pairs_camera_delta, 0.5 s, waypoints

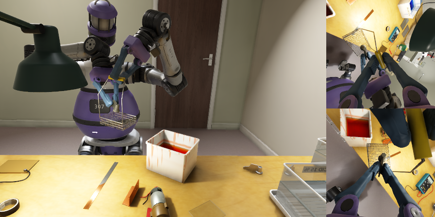R -169 -19 625, 31 92 -22, -72 8 -69, 2. L -136 -94 569, -56 83 -9, -35 -33 -87, 10. Camera 386, 4 -95 -31

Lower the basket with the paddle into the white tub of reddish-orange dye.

R: position x=+9 y=+37 z=-8 rotation rx=+0.3 ry=+0.3 rz=-0.1 grip=-2 | L: position x=+0 y=+0 z=+0 grip=-10
